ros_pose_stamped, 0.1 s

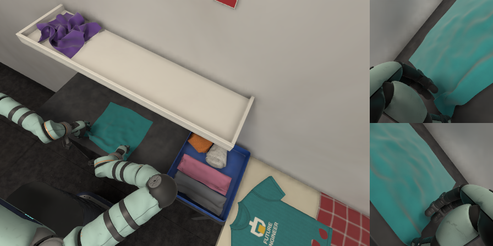R 441 -121 843, 0 0 -100, 99 12 0, 34, tips 13 16 104, 18 63 105, 4 63 105. L 451 105 843, 0 0 -100, -100 8 0, 35, tips 12 -16 104, 18 -63 106, 3 -63 105. Base. Camera 272 -413 1776, 45 11 -89, 45 -89 12
right_pose: {position: {x: 0.4413, y: -0.1207, z: 0.8433}, orientation: {x: 0.662, y: 0.749, z: 0.000, w: 0.000}}
right_gripper: {position: 0.0345}
right_thumb: {thumb_x: 0.0126, thumb_y: 0.0160, thumb_z: 0.1044}
right_index: {index_x: 0.0175, index_y: 0.0630, index_z: 0.1052}
right_middle: {middle_x: 0.0038, middle_y: 0.0631, middle_z: 0.1052}
left_pose: {position: {x: 0.4507, y: 0.1051, z: 0.8434}, orientation: {x: 0.678, y: -0.735, z: 0.000, w: 0.001}}
left_gripper: {position: 0.0347}
left_thumb: {thumb_x: 0.0124, thumb_y: -0.0159, thumb_z: 0.1044}
left_index: {index_x: 0.0177, index_y: -0.0632, index_z: 0.1056}
left_middle: {middle_x: 0.0034, middle_y: -0.0633, middle_z: 0.1053}
base: {forward: 0.0000, left: 0.0000, turn_left: 0.000}

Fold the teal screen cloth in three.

right_pose: {position: {x: 0.4412, y: -0.1205, z: 0.8319}, orientation: {x: 0.675, y: 0.738, z: 0.000, w: 0.000}}
right_gripper: {position: 0.0338}
right_thumb: {thumb_x: 0.0126, thumb_y: 0.0170, thumb_z: 0.1044}
right_index: {index_x: 0.0185, index_y: 0.0630, index_z: 0.1052}
right_middle: {middle_x: 0.0028, middle_y: 0.0631, middle_z: 0.1052}
left_pose: {position: {x: 0.4526, y: 0.1049, z: 0.8340}, orientation: {x: 0.685, y: -0.729, z: 0.000, w: 0.001}}
left_gripper: {position: 0.0334}
left_thumb: {thumb_x: 0.0124, thumb_y: -0.0169, thumb_z: 0.1044}
left_index: {index_x: 0.0177, index_y: -0.0627, index_z: 0.1056}
left_middle: {middle_x: 0.0034, middle_y: -0.0630, middle_z: 0.1053}
base: {forward: 0.0000, left: 0.0001, turn_left: 0.000}
